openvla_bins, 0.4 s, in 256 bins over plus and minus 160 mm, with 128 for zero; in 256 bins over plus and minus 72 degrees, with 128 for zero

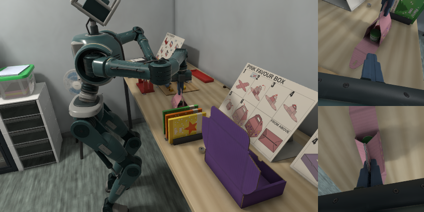R 117 -75 1184, 3 89 45, 99 -9 10, 3. L 50 -131 1341, 45 78 -45, -87 26 -41, 0. Base. Camera 588, -4 -89 -46

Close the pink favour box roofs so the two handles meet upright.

127 84 106 128 128 128 10 128 128 128 128 128 128 0 128 128 128
